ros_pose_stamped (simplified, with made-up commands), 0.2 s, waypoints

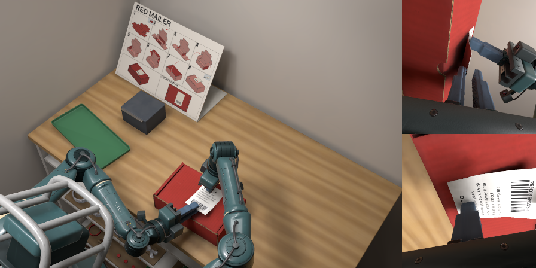R 575 -21 869, -2 17 -98, -100 -7 0, 0. L 478 -33 882, 96 -18 -19, 20 1 98, 12. Base. Camera -123 -514 2141, 51 39 -76, 62 -78 1
right_pose: {position: {x: 0.5752, y: -0.0214, z: 0.8688}, orientation: {x: -0.730, y: 0.678, z: 0.065, w: 0.058}}
right_gripper: {position: 0.0000}
left_pose: {position: {x: 0.4784, y: -0.0326, z: 0.8821}, orientation: {x: 0.583, y: 0.505, z: 0.394, w: 0.499}}
left_gripper: {position: 0.0120}
base: {forward: 0.0000, left: 0.0000, turn_left: 0.000}

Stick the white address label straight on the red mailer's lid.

right_pose: {position: {x: 0.5744, y: -0.0227, z: 0.8653}, orientation: {x: -0.730, y: 0.677, z: 0.067, w: 0.055}}
right_gripper: {position: 0.0002}
left_pose: {position: {x: 0.4581, y: -0.0282, z: 0.8883}, orientation: {x: 0.584, y: 0.506, z: 0.394, w: 0.498}}
base: {forward: 0.0000, left: -0.0001, turn_left: 0.000}
